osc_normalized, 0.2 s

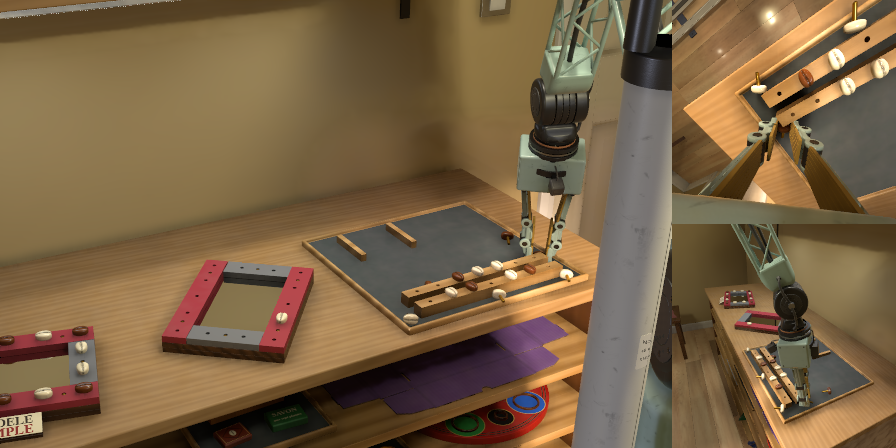R 797 -440 815, 16 -13 -98, 63 78 0, 25. Camera -496 745 1681, 79 -44 -43, -48 -88 1

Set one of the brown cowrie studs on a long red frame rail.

[0.002, 0.001, 0.099, 0.000, 0.000, 0.000, 0.76]
